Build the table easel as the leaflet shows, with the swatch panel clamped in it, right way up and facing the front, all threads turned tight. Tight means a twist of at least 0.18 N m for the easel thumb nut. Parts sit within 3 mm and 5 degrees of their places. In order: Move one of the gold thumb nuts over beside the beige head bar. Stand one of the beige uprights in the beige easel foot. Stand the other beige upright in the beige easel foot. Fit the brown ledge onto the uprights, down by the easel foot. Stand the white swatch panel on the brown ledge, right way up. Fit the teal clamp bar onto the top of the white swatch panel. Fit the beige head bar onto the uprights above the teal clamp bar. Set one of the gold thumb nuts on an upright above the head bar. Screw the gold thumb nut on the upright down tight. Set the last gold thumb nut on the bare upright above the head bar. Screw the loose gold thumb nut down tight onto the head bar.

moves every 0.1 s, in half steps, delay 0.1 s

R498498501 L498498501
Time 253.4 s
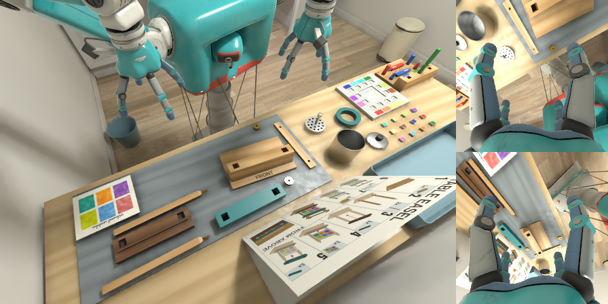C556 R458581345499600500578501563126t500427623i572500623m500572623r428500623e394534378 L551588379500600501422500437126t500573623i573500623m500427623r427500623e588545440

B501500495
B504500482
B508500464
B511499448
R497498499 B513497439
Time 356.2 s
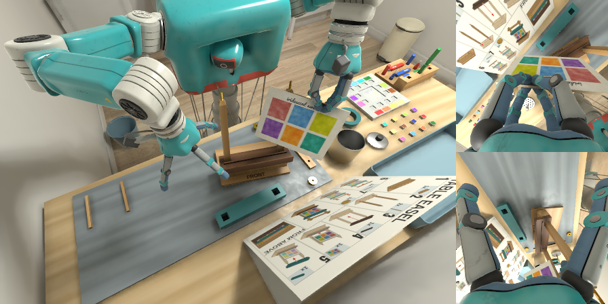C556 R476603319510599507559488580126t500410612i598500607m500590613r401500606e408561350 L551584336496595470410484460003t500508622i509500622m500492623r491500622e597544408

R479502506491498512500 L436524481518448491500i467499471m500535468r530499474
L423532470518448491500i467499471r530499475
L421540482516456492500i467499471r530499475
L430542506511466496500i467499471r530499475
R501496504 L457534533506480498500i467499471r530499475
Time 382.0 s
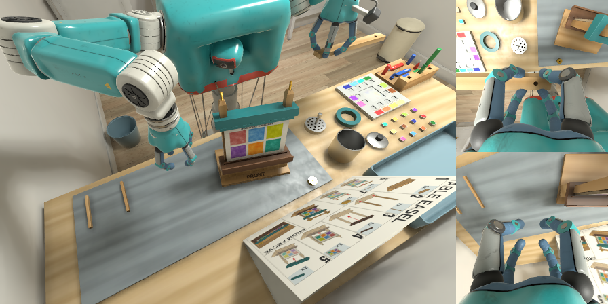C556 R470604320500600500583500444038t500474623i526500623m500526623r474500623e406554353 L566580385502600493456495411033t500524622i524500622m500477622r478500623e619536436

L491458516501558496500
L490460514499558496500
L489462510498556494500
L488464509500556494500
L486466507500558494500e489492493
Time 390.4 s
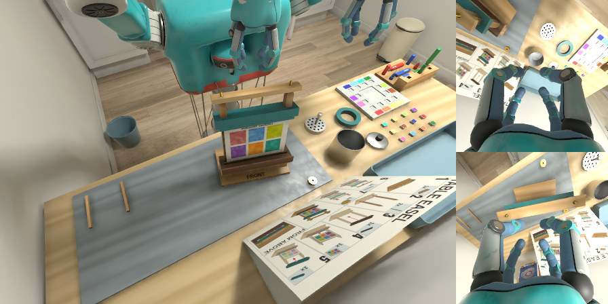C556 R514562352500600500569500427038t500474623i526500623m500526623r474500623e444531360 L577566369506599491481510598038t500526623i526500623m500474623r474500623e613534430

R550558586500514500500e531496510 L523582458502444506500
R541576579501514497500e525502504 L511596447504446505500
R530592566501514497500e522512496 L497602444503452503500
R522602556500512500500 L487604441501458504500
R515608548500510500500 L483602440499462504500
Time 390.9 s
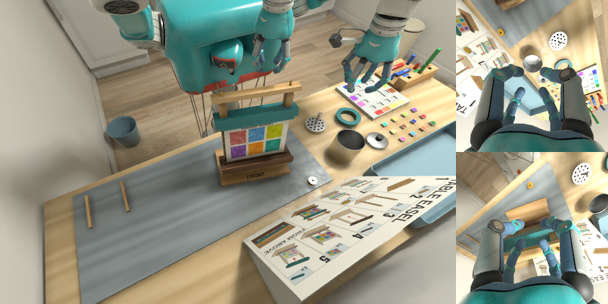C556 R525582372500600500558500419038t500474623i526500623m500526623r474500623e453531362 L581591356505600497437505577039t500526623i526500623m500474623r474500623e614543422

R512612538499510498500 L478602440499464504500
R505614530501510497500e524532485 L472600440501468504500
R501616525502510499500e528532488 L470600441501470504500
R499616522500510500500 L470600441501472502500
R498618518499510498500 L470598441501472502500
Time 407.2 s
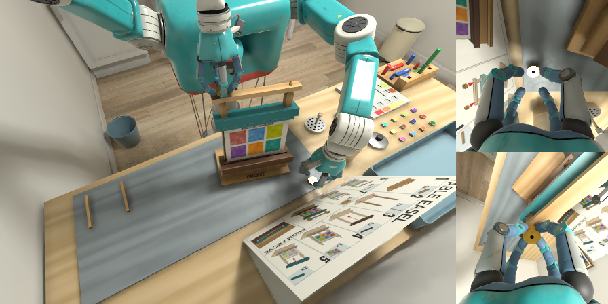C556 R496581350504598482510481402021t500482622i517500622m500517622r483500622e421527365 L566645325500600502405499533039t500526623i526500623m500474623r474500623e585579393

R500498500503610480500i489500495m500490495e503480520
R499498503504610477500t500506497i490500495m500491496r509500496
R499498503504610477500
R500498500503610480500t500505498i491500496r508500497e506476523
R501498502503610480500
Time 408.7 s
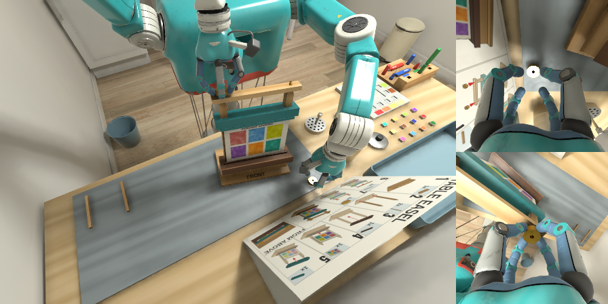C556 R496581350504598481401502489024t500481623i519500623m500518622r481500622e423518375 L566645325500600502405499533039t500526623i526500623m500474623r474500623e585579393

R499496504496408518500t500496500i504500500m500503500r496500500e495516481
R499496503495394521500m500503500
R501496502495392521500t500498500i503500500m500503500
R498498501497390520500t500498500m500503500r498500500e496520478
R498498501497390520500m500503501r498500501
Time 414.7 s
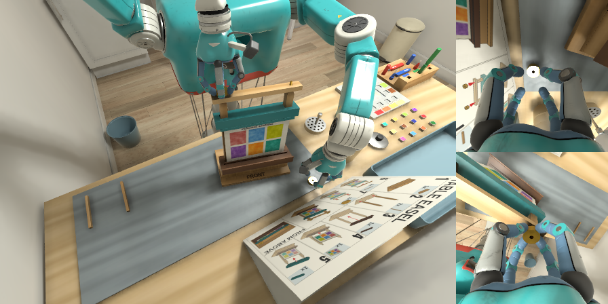C556 R496581350504598482400504498021t500482622i517500622m500517622r482500622e424518375 L566645325500600502405499533039t500526623i526500623m500474623r474500623e585579393

R499496503498494501500t500502499i496500499m500496499r504500499
R499494503499486503500t500499500i501500500m500501500r499500500
R499494504500472506500t500498500i502500500m500502500r498500500
R499496503498440511500t500497500i503500500m500503500r497500500
R499496503495408517500t500496500i503500500m500503500r497500500e493516481
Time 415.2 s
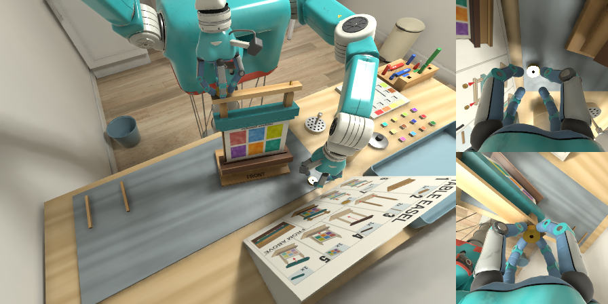C556 R496581350504598482402500480025t500480622i519500623m500519623r480500623e424519374 L566645325500600502405499533039t500526623i526500623m500474623r474500623e585579393

R499496503495394521500i503500500m500503500r497500500
R499498503495390521500i503500500m500503500
R499498503495390521500t500499500i503500500m500503500r498500500e496520478
R499498503496390523500t500499500i503500500m500503500r498500500
R501498502496390523500
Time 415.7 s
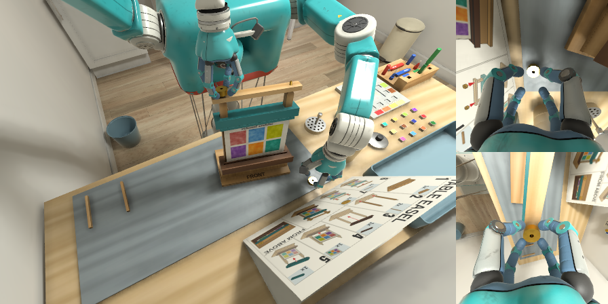C556 R495581350504598481464484408033t500476623i523500623m500523623r477500623e422524369 L566645325500600502405499533039t500526623i526500623m500474623r474500623e585579393

R500498500497392520500t500499500e498520482
R498498501497392520500
R499496504495390521500
R499498504495390521500e500518483
R499498503495390521500
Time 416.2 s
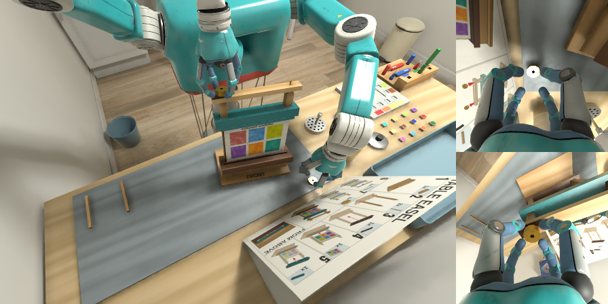C556 R496581350504598481554482418036t500475623i525500623m500525623r476500623e421529363 L566645325500600502405499533039t500526623i526500623m500474623r474500623e585579393

R498498501495390521500
R501498502497390520500e502518487
R501498502496390523500
R499496503495390521500
R499498503495390521500e502518487
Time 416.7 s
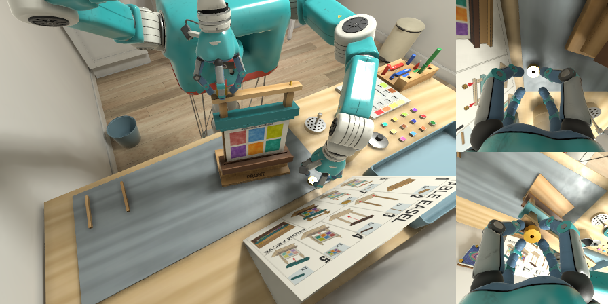C556 R496581350504598481599499516036t500475623i525500623m500525623r476500623e422534359 L566645325500600502405499533039t500526623i526500623m500474623r474500623e585579393

R499498503495390521500
R501496504495390521500
R499498503495392521500e504516488
R498498501495390521500
R499498503495390521500
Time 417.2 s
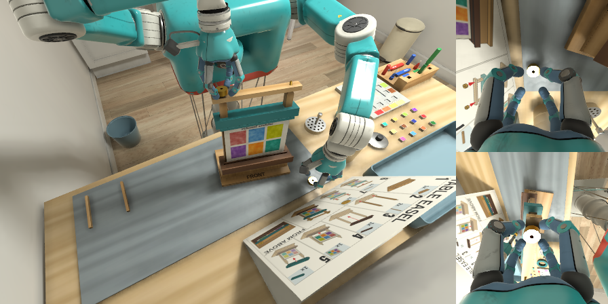C556 R496581350504598481537516592036t500475623i525500623m500525623r476500623e422539356 L566645325500600502405499533039t500526623i526500623m500474623r474500623e585579393

R501498502497390520500e505516490
R501498502497398520500
R499496503496436512500
R499496503499476504500
R499498503500496500500
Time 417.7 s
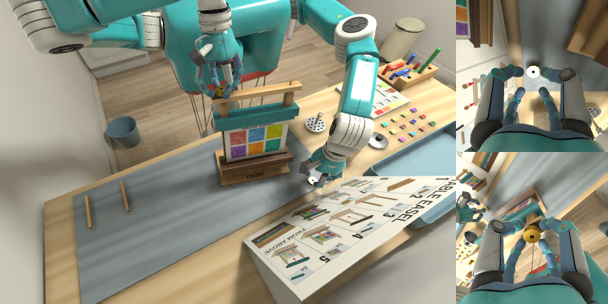C556 R496581350504598481458519589036t500475623i525500623m500525623r476500623e423543353 L566645325500600502405499533039t500526623i526500623m500474623r474500623e585579393

R499498503
hold
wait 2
R501498502500502500500t500504500i496500500m500496500r504500500
R501498502500506500500
R499496503501514497500i496500500
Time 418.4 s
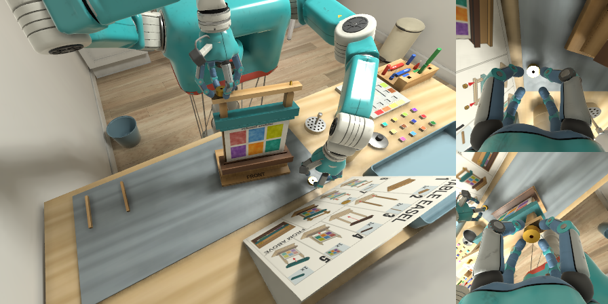C556 R496581350504598481458519589035t500476623i524500623m500524623r476500623e423544353 L566645325500600502405499533039t500526623i526500623m500474623r474500623e585579393

R499496503501528496500t500504500i496500500m500496500r504500500
R498498501502560489500t500502500i496500499m500496499r504500499
R501498502504592482500t500511495i484500492m500484492r516500492e493482511
R499498503503606480500t500518490i474500484m500474484r526500484
R499496503503610480500t500519489i473500482m500474483r527500483
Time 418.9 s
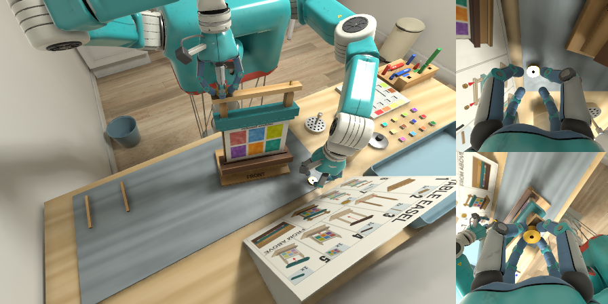C556 R496581350504598482502518598023t500482622i518500622m500518622r482500622e423541354 L566645325500600502405499533039t500526623i526500623m500474623r474500623e585579393

R499496503505610479500t500516491i476500485m500476486r524500485e497482514
R500496500505610479500m500477487r523500486
R499496503503610480500i477500486m500478487
R499496503503610480500t500515492i478500487r522500487e497480514
R499496503505610479500m500479487
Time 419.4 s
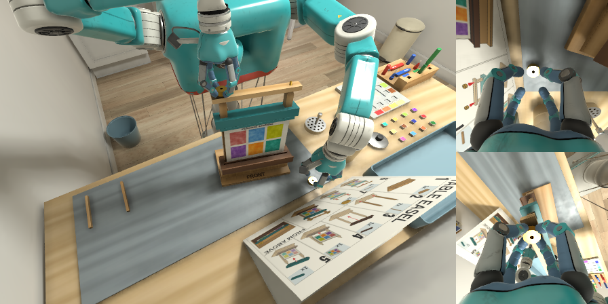C556 R496581350504598482581507558020t500483621i517500621m500516621r483500621e422537357 L566645325500600502405499533039t500526623i526500623m500474623r474500623e585579393

R501496502505610479500
R500496500505610479500e499480515
R498496501503610480500t500514492m500479488r521500488
R499496503503610478500
R499496503503610478500i479500488m500480488e500482517
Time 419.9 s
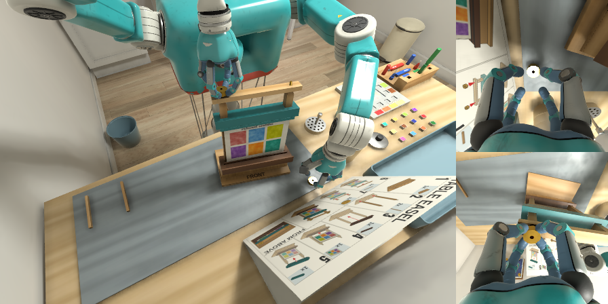C556 R496581350504598482586487451020t500483621i517500621m500516621r483500621e421532361 L566645325500600502405499533039t500526623i526500623m500474623r474500623e585579393

R499496503505610479500
R501496502505610479500m500479488e502480518
R501496502504610477500
R499496503503610478500
R499496503503610480500e504478522
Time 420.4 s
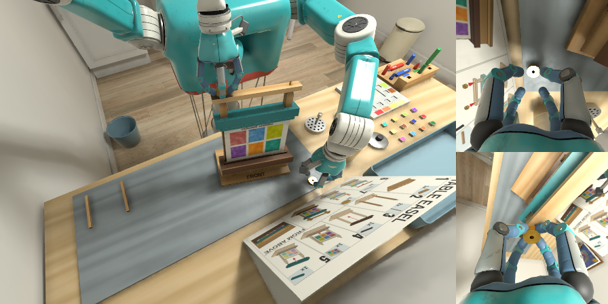C556 R496581350504598482500482402020t500483621i517500621m500516621r483500621e422527366 L566645325500600502405499533039t500526623i526500623m500474623r474500623e585579393

R499496503505610479500
R499496503504610477500
R499496503503610478500e504476524
R499496503503610480500
R501496502503602480500e510476526
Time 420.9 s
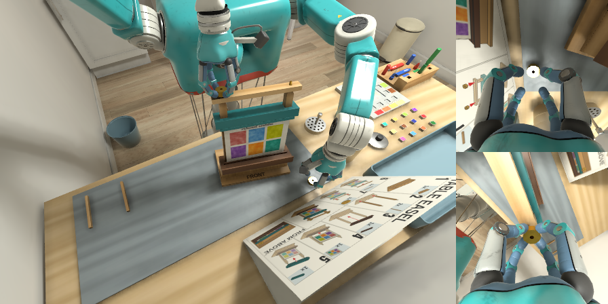C556 R495581350504598481413494451020t500483621i517500621m500516621r483500621e423521371 L566645325500600502405499533039t500526623i526500623m500474623r474500623e585579393

R501494502503564486500
R499494503501524496500
R499496503
hold
hold
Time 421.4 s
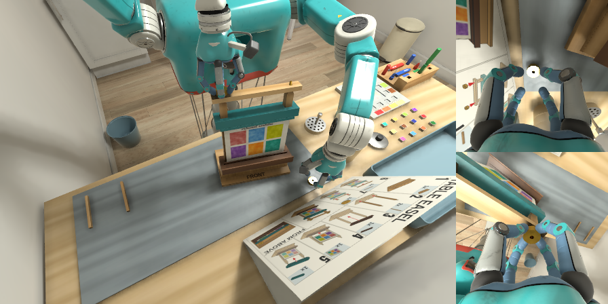C556 R496581350504598481400504498020t500483621i517500621m500516621r483500621e424518375 L566645325500600502405499533039t500526623i526500623m500474623r474500623e585579393

hold
R499496503500496500500t500507497i488500495m500489495r511500495
R499496503500494500500t500499500i499500500m500499500r501500500
R499494503499486503500t500499500i501500500m500501500r499500500
R499494503498472505500t500498500i502500500m500503500r498500500
R499496503498440511500t500498499i503500499r497500499
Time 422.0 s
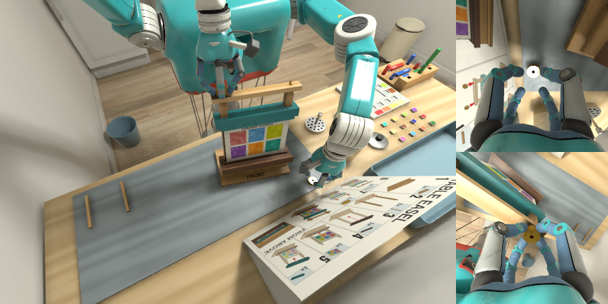C556 R496581350504598481400503492023t500481622i518500622m500518622r482500622e424518375 L566645325500600502405499533039t500526623i526500623m500474623r474500623e585579393

R499496504496408518500e496516482
R499498503497394520500m500501500
R499498503497392520500t500499500
R498498501495390521500t500499501i501500501m500502500r499500501e497520480
R501498502495390521500t500498501i502500501m500503500r498500501
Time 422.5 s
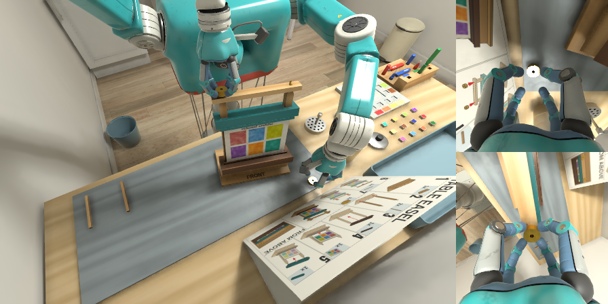C556 R496581350504598482437488423028t500479621i521500621m500520622r479500621e422523369 L566645325500600502405499533039t500526623i526500623m500474623r474500623e585579393

R501496504495390521500t500497501i503500501m500503501r497500501
R499496503495390521500m500503501r497500501e498518482
R498498501495390521500t500498501i502500501
R499498503495390521500i502500501m500502501
R499498503496392523500r499500501e501518485
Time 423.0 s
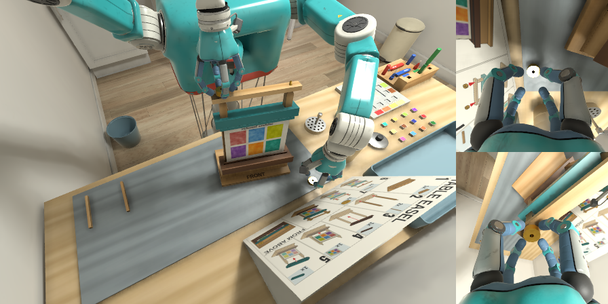C556 R496580350505598481536481409034t500476622i524500622m500524622r476500622e421528364 L566645325500600502405500533039t500526623i526500623m500474623r474500623e585579393

R501498502496392523500
R501498502497390520500
R499498503497390520500e499518485
R498498501495390521500
R501496504495390521500
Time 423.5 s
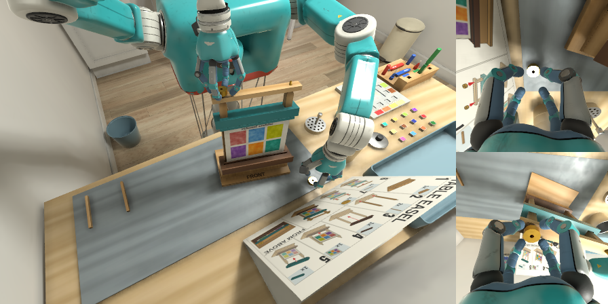C556 R495581350504598482599493485036t500475623i525500623m500525623r475500623e421534360 L566645325500600502405499533039t500526623i526500623m500474623r474500623e585579393

R501498504495390521500e503516486
R498498501495390521500
R499496503495390521500
R499498503495390521500e502516489
R499498503495390521500
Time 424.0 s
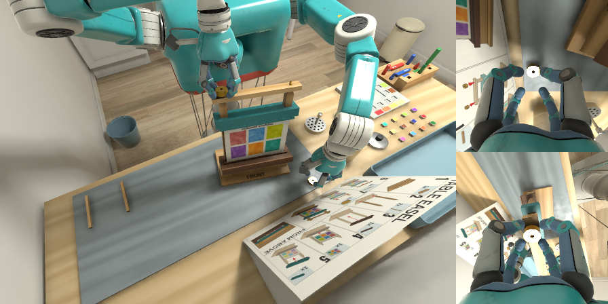C556 R496580350504598481564512576036t500475623i525500623m500525623r475500623e422539356 L566645325500600502405500533039t500526623i526500623m500474623r474500623e585579393

R499498503495390521500
R499498503497390520500e505518490
R501498502497398520500
R501496502496436512500
hold
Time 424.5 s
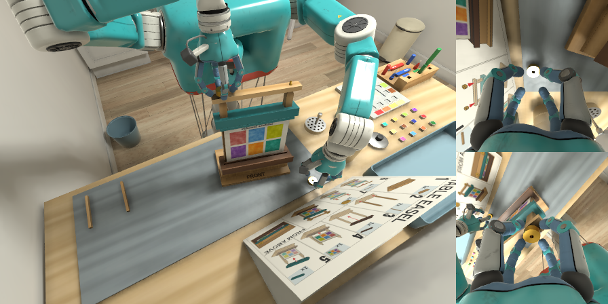C556 R496581350504598482467519593036t500475623i525500623m500525623r475500623e423543353 L566645325500600502405499533039t500526623i526500623m500474623r474500623e585579393

R497498503500496500500
R499498503
hold
Rt500504500i496500500m500496500r505500500
R499496503500504500500t500505500i495500500m500495500
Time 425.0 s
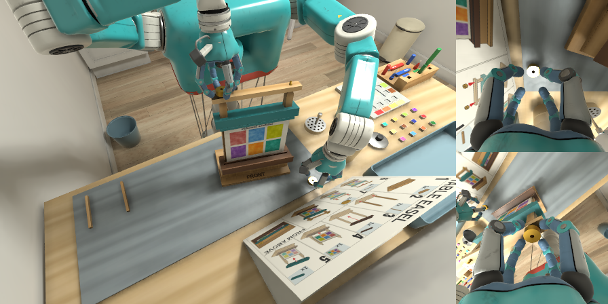C556 R496581350505598482457519588036t500475623i525500623m500525623r475500623e423544353 L566645325500600502405499533039t500526623i526500623m500474623r474500623e585579393

R499496503500506500500t500505500i495500500m500495500r505500500
R499498503499514498500i496500499m500496499r504500499
R499498503500528494500t500510496i485500493m500485493r516500493
R499498503502560489500t500515492i478500488m500478488r522500488
R499498503505592483500t500511495i484500493m500485493r515500493e495482510
